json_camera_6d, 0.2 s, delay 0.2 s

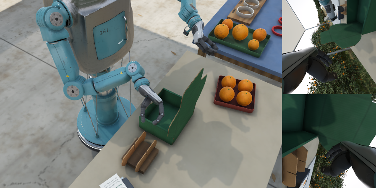R 34 105 1030, -23 94 -25, 94 15 -30, 33, tips 15 23 124, 24 71 125, 6 70 125. L 318 -192 1127, 78 63 -1, 42 -51 75, 32, tips 15 -23 124, 24 -70 125, 7 -70 125. Base. Camera 1812, 1 -66 -75
{"right": {"position": [0.034, 0.105, 1.030], "rotation": [0.248, 0.302, 0.920, 0.941, 0.150, -0.303], "gripper": 0.033, "thumb": [0.015, 0.023, 0.124], "index": [0.024, 0.071, 0.125], "middle": [0.006, 0.070, 0.125]}, "left": {"position": [0.318, -0.192, 1.127], "rotation": [-0.465, 0.591, 0.659, 0.419, -0.509, 0.752], "gripper": 0.032, "thumb": [0.015, -0.023, 0.124], "index": [0.024, -0.070, 0.125], "middle": [0.007, -0.070, 0.125]}, "base": [0.000, 0.000, 0.000]}

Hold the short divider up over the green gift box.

{"right": {"position": [0.031, 0.123, 1.028], "rotation": [0.382, 0.023, 0.924, 0.907, 0.180, -0.380], "gripper": 0.032, "thumb": [0.015, 0.023, 0.124], "index": [0.024, 0.070, 0.125], "middle": [0.006, 0.070, 0.125]}, "left": {"position": [0.305, -0.165, 1.125], "rotation": [-0.586, 0.505, 0.633, 0.431, -0.467, 0.772], "gripper": 0.032, "thumb": [0.015, -0.023, 0.124], "index": [0.025, -0.070, 0.125], "middle": [0.007, -0.070, 0.125]}, "base": [0.000, 0.000, 0.000]}
